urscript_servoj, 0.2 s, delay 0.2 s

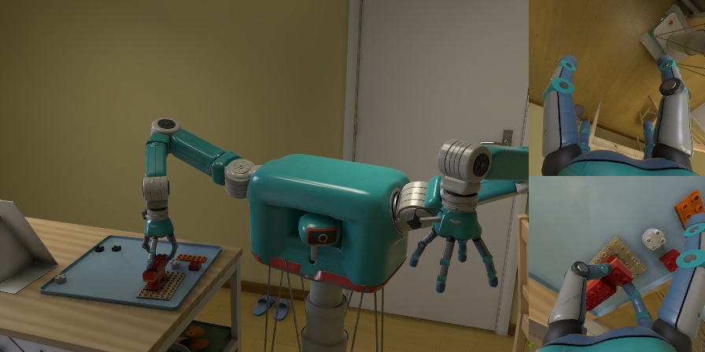R joints 69 112 -76 139 98 -71 -72, 272 -410 73, -1 1 -100, -41 91 1, 24, tips 0 -18 122, 96 0 108, 0 20 122, -98 0 107. L joints 145 93 -124 96 -60 101 -67, 385 448 309, 0 0 -100, 0 -100 0, 126, tips 0 73 123, 73 0 123, 0 -73 123, -73 0 123. Torso joints 401. Base. Camera 1367 673 779, -80 -53 -29, -55 84 0
servoj([1.2126, 1.9606, -1.3324, 2.4343, 1.7075, -1.2343, -1.2537]) # right
rq_move(206) # right
set_thumb([0.000, -0.018, 0.122]) # right
set_index([0.096, 0.000, 0.108]) # right
set_middle([0.000, 0.020, 0.122]) # right
set_ring([-0.098, 0.000, 0.107]) # right
servoj([2.5344, 1.6258, -2.1599, 1.6771, -1.0450, 1.7550, -1.1683]) # left
rq_move(0) # left
set_thumb([0.000, 0.073, 0.123]) # left
set_index([0.073, 0.000, 0.123]) # left
set_middle([0.000, -0.073, 0.123]) # left
set_ring([-0.073, 0.000, 0.123]) # left
set_torso([0.401])
set_base([0.000, 0.000, 0.0000])

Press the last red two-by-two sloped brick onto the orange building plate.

servoj([1.2151, 1.9608, -1.3277, 2.4316, 1.7154, -1.2390, -1.2579]) # right
rq_move(234) # right
set_thumb([0.000, -0.010, 0.118]) # right
set_index([0.096, 0.000, 0.107]) # right
set_middle([0.000, 0.008, 0.115]) # right
set_ring([-0.099, 0.000, 0.107]) # right
servoj([2.5349, 1.6251, -2.1594, 1.6753, -1.0445, 1.7563, -1.1688]) # left
set_base([0.000, 0.000, -0.0001])
